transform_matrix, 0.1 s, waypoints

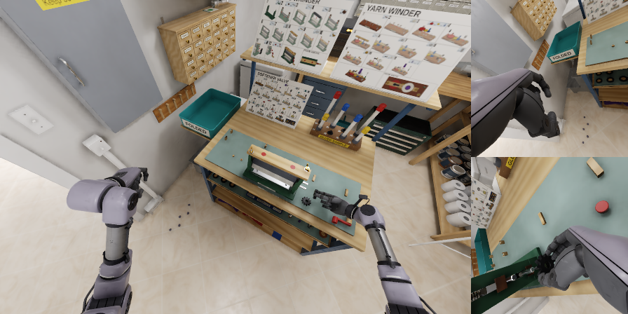R 532 -413 92, 43 89 -14, 50 -36 -78, 35, tips 15 20 124, 23 70 125, 5 70 125, -12 43 56, -28 40 51. L 488 357 290, 4 3 -100, -99 -14 -4, 17, tips 16 -24 108, 23 -69 110, 5 -44 74, -11 -40 66, -27 -38 60. Base. Head 0 55. Camera 232 0 852, 57 0 -82, 0 -100 0
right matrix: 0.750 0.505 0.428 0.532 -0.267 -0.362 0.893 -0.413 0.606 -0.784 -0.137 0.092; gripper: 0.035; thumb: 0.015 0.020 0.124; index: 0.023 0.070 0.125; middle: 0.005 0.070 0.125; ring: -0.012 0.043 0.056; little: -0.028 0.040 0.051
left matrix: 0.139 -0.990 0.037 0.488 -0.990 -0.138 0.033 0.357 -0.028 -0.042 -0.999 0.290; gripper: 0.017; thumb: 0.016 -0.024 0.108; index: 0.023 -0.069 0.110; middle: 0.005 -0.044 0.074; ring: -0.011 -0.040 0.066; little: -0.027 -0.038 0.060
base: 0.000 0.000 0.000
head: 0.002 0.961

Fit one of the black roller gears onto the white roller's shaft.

right matrix: 0.732 0.475 0.489 0.540 -0.395 -0.290 0.872 -0.405 0.556 -0.831 -0.025 0.096; gripper: 0.019; thumb: 0.017 0.042 0.119; index: 0.022 0.059 0.122; middle: 0.005 0.059 0.121; little: -0.027 0.039 0.051
left matrix: 0.137 -0.990 0.043 0.488 -0.990 -0.136 0.025 0.357 -0.019 -0.046 -0.999 0.290; gripper: 0.018; index: 0.023 -0.070 0.110; ring: -0.012 -0.040 0.065
head: 0.006 0.962
